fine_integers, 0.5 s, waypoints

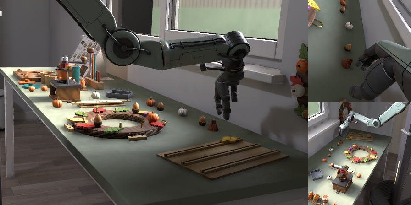R 579 434 81, 11 4 -99, -29 96 1, 56, tips 19 18 149, 31 94 150, 8 94 150, -13 48 80. Base. Camera 743 -936 380, -28 94 -20, 95 30 5
57888,43433,8138,-4467,29894,354,5650,1942,1842,14876,3115,9413,15019,807,9391,14987,-1342,4823,7955,0,0,0

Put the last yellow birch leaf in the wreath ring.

63334,32603,7141,-8388,28927,540,5700,1955,1819,14900,3116,9402,15020,805,9318,14984,-1342,4848,7916,6,-1,5
